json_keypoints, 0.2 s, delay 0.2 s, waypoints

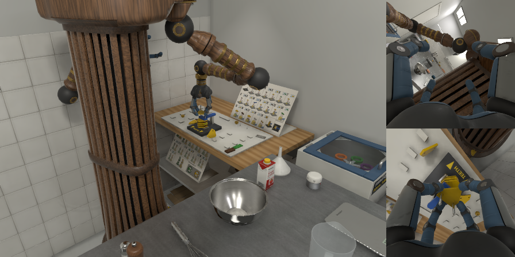R 445 -139 1001, 0 0 -100, 34 94 0, 55, tips 0 -36 178, 40 0 178, -1 38 179, -31 0 179. L 258 93 1388, -25 -92 30, 38 19 90, 138, tips 0 79 179, 78 0 179, 0 -79 179, -78 0 179. Base. Camera -1034 -995 1714, 76 48 -44, 52 -85 -2
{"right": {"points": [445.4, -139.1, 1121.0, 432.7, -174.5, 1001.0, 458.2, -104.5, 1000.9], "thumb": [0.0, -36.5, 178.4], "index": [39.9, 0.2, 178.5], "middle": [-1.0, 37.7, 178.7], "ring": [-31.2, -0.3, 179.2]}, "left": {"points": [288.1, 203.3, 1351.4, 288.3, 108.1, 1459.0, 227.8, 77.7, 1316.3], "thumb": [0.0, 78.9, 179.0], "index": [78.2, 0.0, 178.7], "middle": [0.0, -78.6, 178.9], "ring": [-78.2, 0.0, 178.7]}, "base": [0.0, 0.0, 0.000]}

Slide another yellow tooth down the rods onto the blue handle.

{"right": {"points": [445.4, -138.8, 1099.4, 433.2, -173.3, 979.4, 458.3, -104.8, 979.4], "thumb": [0.0, -36.6, 178.4], "middle": [-0.9, 37.6, 178.7]}, "left": {"points": [287.6, 202.7, 1351.6, 287.8, 107.5, 1459.2, 227.2, 77.2, 1316.4], "thumb": [0.0, 78.6, 179.0], "index": [78.6, 0.0, 178.7], "middle": [0.0, -78.5, 178.7], "ring": [-78.6, 0.0, 178.7]}, "base": [0.0, 0.6, 0.001]}
